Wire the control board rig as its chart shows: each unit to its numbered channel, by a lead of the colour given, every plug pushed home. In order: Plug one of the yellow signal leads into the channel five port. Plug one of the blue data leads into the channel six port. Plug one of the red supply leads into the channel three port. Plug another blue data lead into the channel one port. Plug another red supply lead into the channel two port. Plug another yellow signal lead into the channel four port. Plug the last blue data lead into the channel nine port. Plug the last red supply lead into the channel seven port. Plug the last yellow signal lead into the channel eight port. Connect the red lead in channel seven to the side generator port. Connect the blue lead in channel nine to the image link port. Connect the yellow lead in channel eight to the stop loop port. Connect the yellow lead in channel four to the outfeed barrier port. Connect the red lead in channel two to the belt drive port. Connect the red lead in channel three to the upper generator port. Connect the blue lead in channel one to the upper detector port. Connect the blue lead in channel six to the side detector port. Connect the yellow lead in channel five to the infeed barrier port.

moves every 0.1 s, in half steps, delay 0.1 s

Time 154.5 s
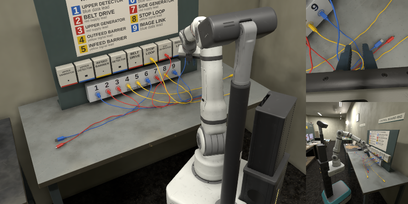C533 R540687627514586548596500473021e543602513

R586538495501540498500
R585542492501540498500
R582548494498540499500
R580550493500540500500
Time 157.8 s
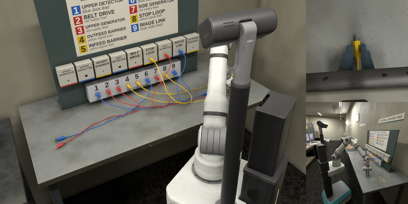C533 R600734627548586514529500404013e559622550

hold
R497480501
R494460504500498500500
R491446508500488500500
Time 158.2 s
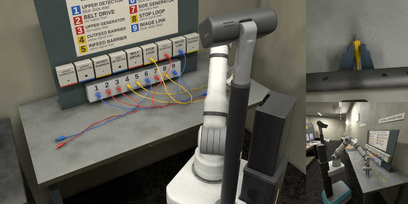C533 R600731627548587514529500404013e559622549

R491444509500476500500
R490442511500466500500
R489436515500462500500
R486434516500460500500
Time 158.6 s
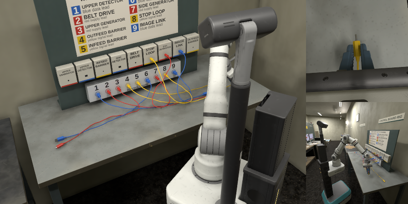C533 R598720629545586523546500411013e558617542

R483436520500460500500
R478438520500460500500
R475438523500460500500
R473440525500460500500
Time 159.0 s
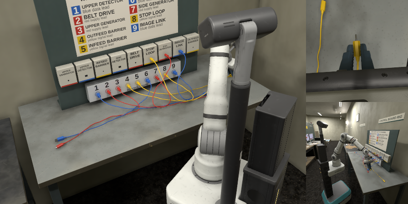C533 R594706633537586535569500428013e557611534

R470444526500460500500
R465448530500460500500
R462450532500460500500
R459452535501460503500
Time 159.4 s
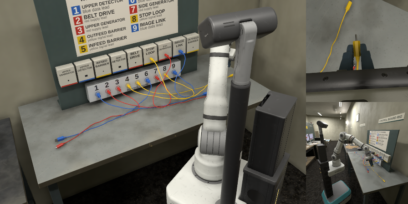C533 R587695639526586543587499450013e556609530

R459454535501460503500
R456458536500460500500
R454462537500460500500
R451466540500460500500
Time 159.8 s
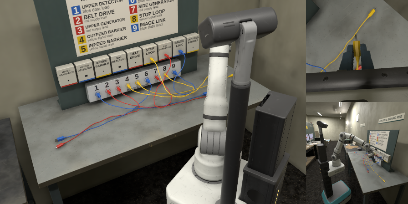C533 R578686646512587549597500476013e555609530

R450470542502460501500
R448480542502460501500
R447488544500460500500
R449496546500460500500
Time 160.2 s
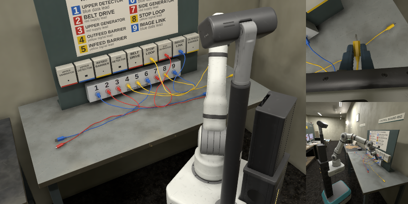C533 R567681655498586550600500504013e555611534

R450506549500460500500
R454514548502460501500
R460520550502462501500
R466522546501468503500
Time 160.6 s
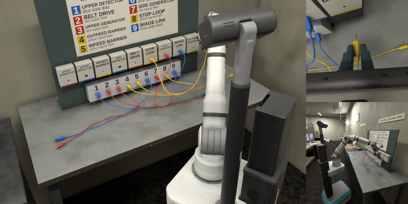C533 R557682664484586548595500533013e555617544

R472524541499476502500
R477522537500486500500
R482520534
R489512521
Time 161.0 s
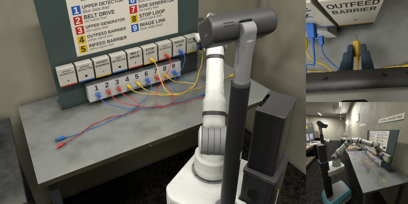C533 R552687673477587544589500546013e555626554

hold
hold
hold
hold
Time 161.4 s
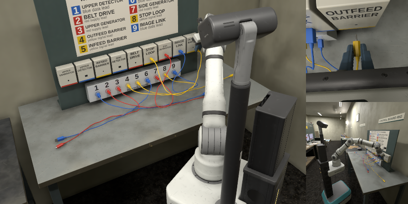C533 R551688675477586545589500546013e555628557

R499500502
R498500506
R497500509
R496500511
R496498511
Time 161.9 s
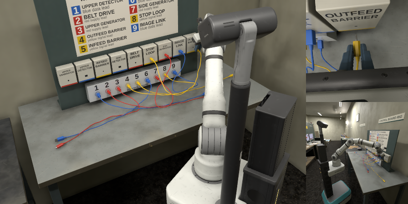C533 R550688676477586545589500546013e555629557

R497500509
R497500509
R495500509
R494500511
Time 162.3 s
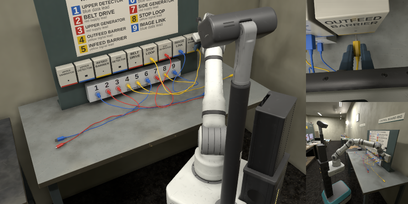C533 R550688678477586545589500546013e554631559

R494498511
R496498511
R495500509
R494500511
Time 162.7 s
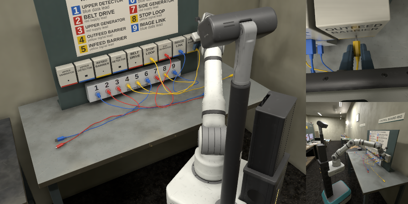C533 R548688680477587544589500546013e554633561

R494500513
R493500515
R493500515
R492500516
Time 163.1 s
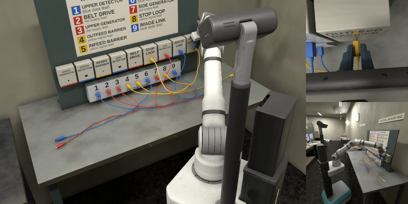C533 R548688681477587544589500546013e554635563

R492500518504500501500
hold
R494500511
hold
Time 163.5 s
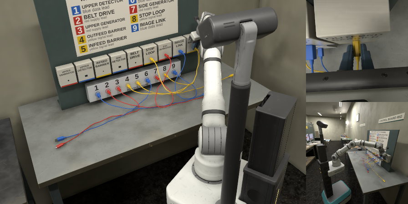C533 R547688682477587544588500547013e554637564

hold
R499500504
R501500498
hold
hold
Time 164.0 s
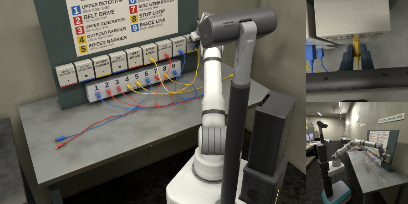C533 R547688682477586545589500546013e554636563

R501500498500500500511
hold
hold
hold
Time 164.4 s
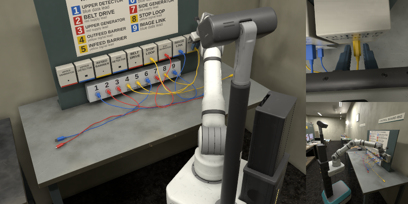C533 R547688682477586545589500546024e554635563

R501496498
R506482489
R513466475
R523454455
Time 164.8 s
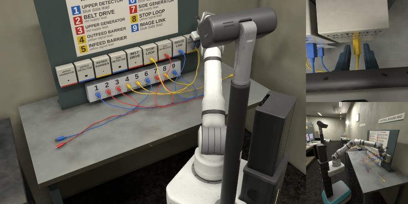C533 R548686681477586545589500546024e554634562

R530454441
R535464434500512500500
R533480433498524499497
R527492437498534499500
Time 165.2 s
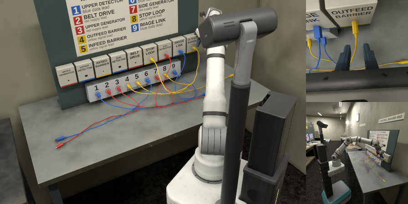C533 R554678669479586547591500541024e555623551

R524502441498538499500
R517510442498540499500
R511516441498540499500
R506520443500540500500
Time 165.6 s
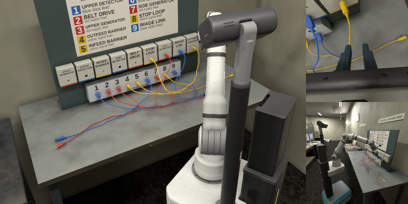C533 R559679656492586550599500515021e553613538

R504522442500540500500
R504526444498540499500
R503530446498540499500
R503534448498540499500
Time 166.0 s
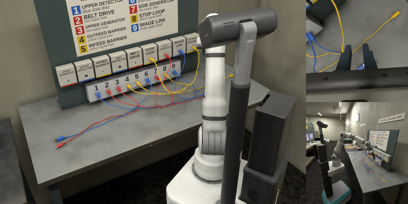C533 R560684645506586550599500487021e550607527

R502538450498540499500
R503542454500542500500
R503548459500542500500
R503552465500540500500
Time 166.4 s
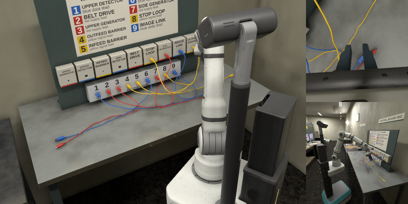C533 R561692635521586546591500459021e547605522

R505556472498540499500
R508560477498540499500
R510560478500540500500
R513558479500540500500
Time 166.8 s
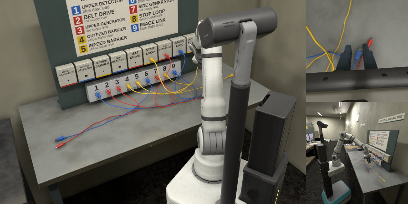C533 R562704629533586538576500435021e546607526

R515556482500540500500
R513552485500536500500
R511544485500530500500
R511538487500522500500
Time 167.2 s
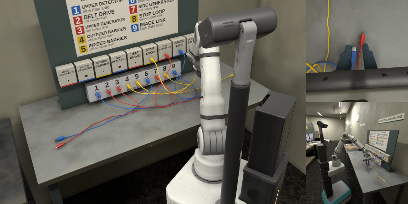C533 R565715626542586528556500417021e544610533

R509532491500514500500
R506520496
R503506499
hold
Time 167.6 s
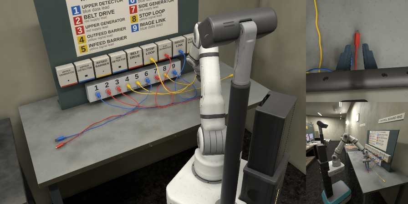C533 R566721624544586525549500413021e544612537

hold
R505512504500506500500
R510526508500510500500
R516540509500514500500
R520542511500516500500
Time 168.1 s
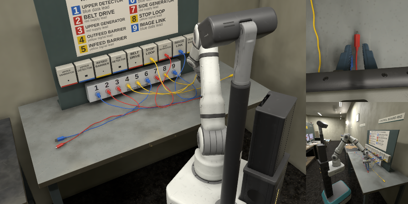C533 R568724625545586522545500411021e544614539

R518540508500514500500
R516534508500508500500
R513526504
R511518504
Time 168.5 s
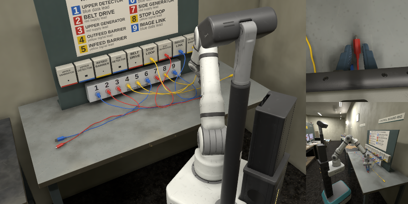C533 R571732627547587519537500407021e545619546

hold
R502502501
R500500500
R500500500500500500479
hold
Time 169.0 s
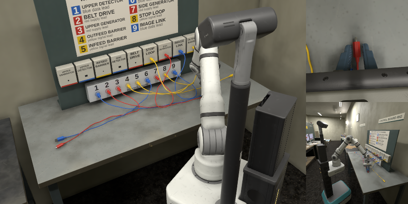C533 R572734627547586519537500407021e546620548

hold
hold
hold
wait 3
R494480498
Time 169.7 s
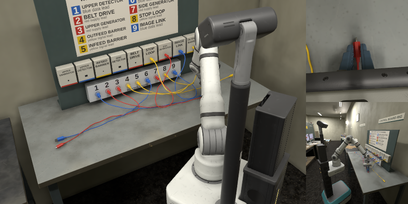C533 R572734627547586519537500407013e546620548

R486456497500498500500
R477434494500488500500
R466424487500478500500
R452420473500468500500
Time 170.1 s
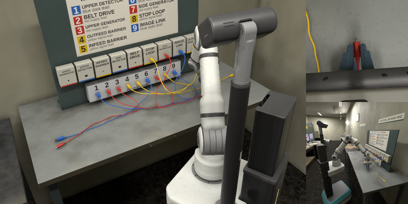C533 R570726627546586520541500409013e545616543

R436424459499464502500
R425438447499464502500
R419454439500462500500
R415466434500462500500
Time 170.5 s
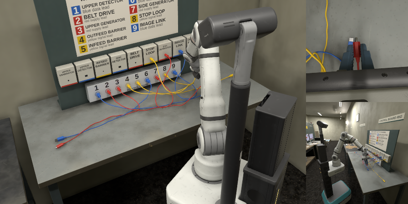C533 R557711619539587531561500421013e542607526

R413472431500462500500
R412476428497464501500
R412476428497464501500
R412476428499462502500
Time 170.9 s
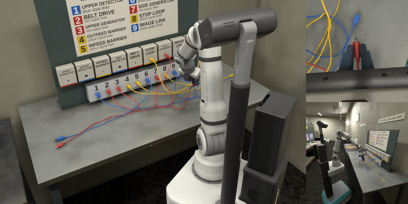C533 R540705605530586541580500440013e541601507

R412476428500462500500
R409474432500462500500
R404472440497462501500
R399468466497462501500
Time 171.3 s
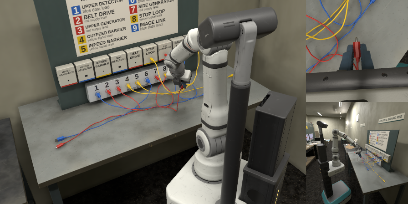C533 R522699590519586548593500464013e544598491

R396462497499462502500
R400460534499462502500
R410462561499462502500
R420464581499462502500
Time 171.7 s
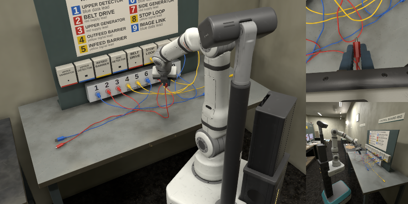C533 R501692588505586550600500490013e544598489

R428464590500462500500
R432468591502462501500
R431474593502462501500
R433486594501462503500
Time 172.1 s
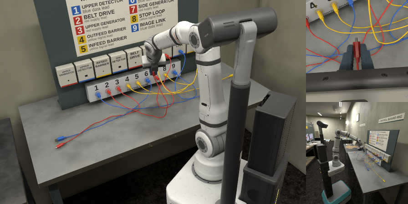C533 R486685605492587549599500517013e536600502

R435498592501464503500
R445512583502470501500
R455522571502476501500
R469524555
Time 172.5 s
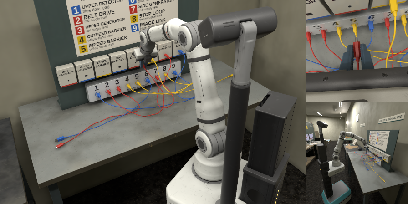C533 R472684623480587546591500541013e528606519

R480520540
R489512520
R496504505500500500500
hold
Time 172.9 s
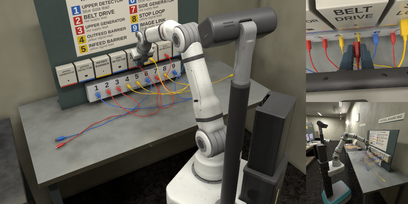C533 R467688632477586545589500546013e524610527

hold
hold
hold
R499500504
R497500509
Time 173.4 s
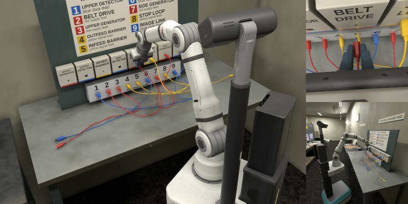C533 R467688631477586545589500546013e524610527

R496500511500498500500
R496500511
R497500509
R496500511
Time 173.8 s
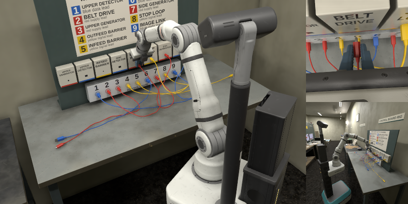C533 R467688633476586545588500547013e523611529

R496500511
R496500511
R495500509
R494498511
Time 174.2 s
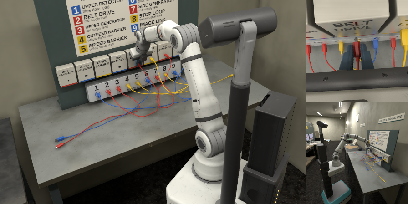C533 R466688636476586544588500547013e522612531

R494498511
R494500511
R496500511
R494500513
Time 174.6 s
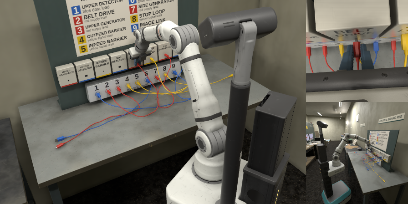C533 R465688637476587544588500547013e521614533

R493500515
R492500516
R492500516
R492500518
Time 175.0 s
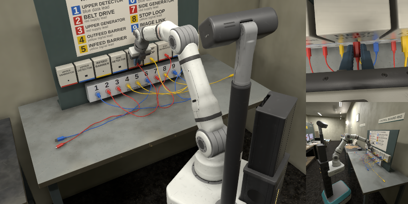C533 R464688638477587543588500547013e521615534

hold
hold
R498500506
R500500500
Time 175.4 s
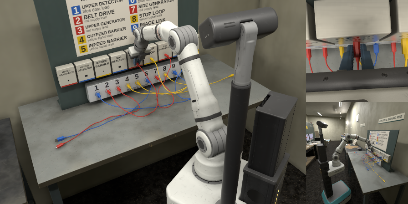C533 R464688639477587543588500547013e520615535

R503500499
hold
hold
R501500498500500500511
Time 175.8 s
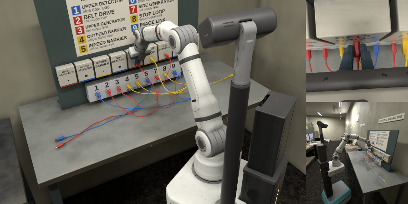C533 R464688639476586545588500547013e521614534

hold
hold
hold
R503496499
